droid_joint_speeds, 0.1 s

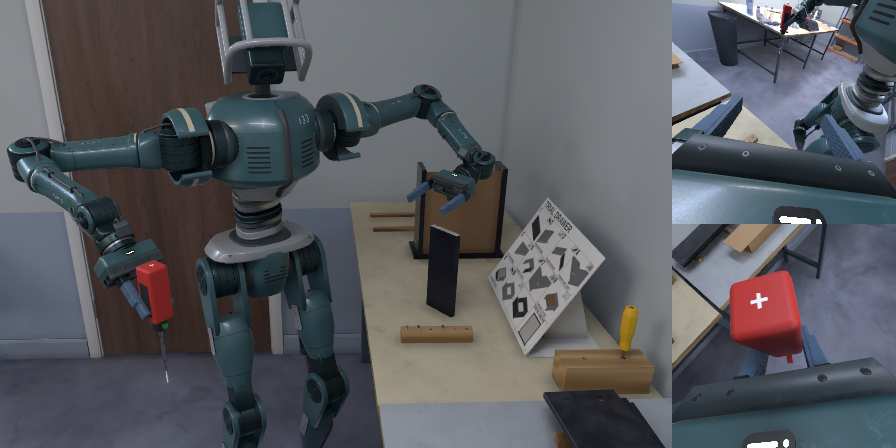R joints 89 110 -101 128 85 -34 -2, 391 -398 290, 68 25 -69, 34 -94 -1, 42. L joints 63 105 -88 111 -15 72 -111, 288 322 325, 8 -95 -31, -100 -9 0, 110. Torso joints 475. Base. Camera 1393 -611 829, -80 48 -36, 52 86 -1

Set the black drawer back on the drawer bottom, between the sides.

[0.00, 0.02, 0.00, 0.01, 0.02, 0.00, -0.02, 0.71, 0.00, 0.02, 0.00, 0.02, 0.00, 0.00, -0.01, 0.00, 0.000, -0.019, -0.015, 0.11]
